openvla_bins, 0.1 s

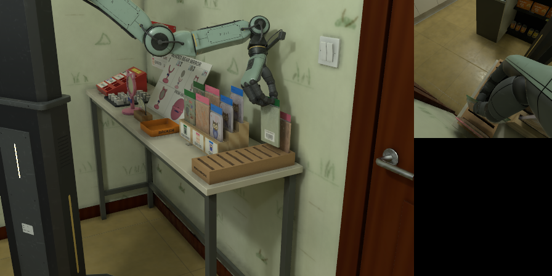R 212 -119 1545, 50 85 15, -71 51 -49, 0, tips 20 41 149, 25 54 140, 7 55 138, -14 48 80. Base. Camera 1472, -1 -94 -34

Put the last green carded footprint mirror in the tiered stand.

126 115 124 123 108 123 0 128 128 128 128 128 128 128 128 128 128 128 128 128 128 128
